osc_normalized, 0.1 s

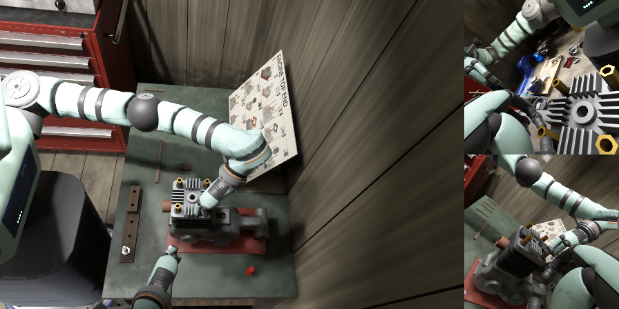R 475 -186 1081, 8 20 -98, 36 91 21, 14, tips 14 20 91, 14 58 92, 6 36 62. L 555 -37 1044, -4 -5 -100, 65 75 -6, 3, tips 15 -28 90, 17 -49 92, 6 -37 53. Base. Camera 511 -332 1797, 12 51 -85, 99 -2 13

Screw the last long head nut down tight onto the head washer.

[0.000, 0.000, 0.000, 0.000, 0.000, 0.000, 0.65, 0.000, 0.000, 0.000, 0.000, 0.000, 0.000, 0.000, 0.000, 0.000, 0.001, 0.002, -0.001, 0.000, 0.000, 0.000, 1.00, 0.000, 0.000, 0.000, 0.000, 0.000, 0.000, 0.000, 0.000, 0.000, 0.000, 0.000, 0.000]
